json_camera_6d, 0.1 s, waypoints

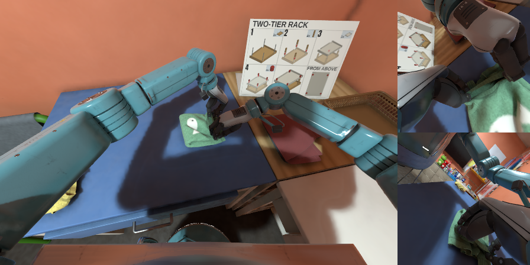R 72 13 526, -36 59 72, -91 -7 -40, 1, tips 15 42 122, 21 57 125, 4 58 124. L 51 -75 589, -28 62 73, -91 6 -40, 0, tips 15 -41 123, 22 -55 125, 4 -55 124. Base. Head 0 55. Camera 1253, 0 -57 -82
{"right": {"position": [0.072, 0.013, 0.526], "rotation": [0.189, 0.802, -0.567, -0.913, -0.069, -0.402], "gripper": 0.001, "thumb": [0.015, 0.042, 0.122], "index": [0.021, 0.057, 0.125], "middle": [0.004, 0.058, 0.124]}, "left": {"position": [0.051, -0.075, 0.589], "rotation": [0.291, 0.782, -0.552, -0.915, 0.059, -0.400], "gripper": 0.000, "thumb": [0.015, -0.041, 0.123], "index": [0.022, -0.055, 0.125], "middle": [0.004, -0.055, 0.124]}, "base": [0.000, 0.000, 0.000], "head": [-0.001, 0.959]}

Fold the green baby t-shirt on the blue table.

{"right": {"position": [0.076, 0.013, 0.525], "rotation": [0.188, 0.802, -0.566, -0.920, -0.057, -0.387], "gripper": 0.021, "thumb": [0.015, 0.026, 0.124], "index": [0.021, 0.066, 0.125], "middle": [0.004, 0.067, 0.125]}, "left": {"position": [0.055, -0.076, 0.589], "rotation": [0.291, 0.782, -0.551, -0.920, 0.070, -0.387], "gripper": 0.016, "thumb": [0.015, -0.029, 0.124], "index": [0.021, -0.064, 0.125], "middle": [0.004, -0.064, 0.125]}, "base": [0.000, 0.000, 0.000], "head": [-0.015, 0.956]}
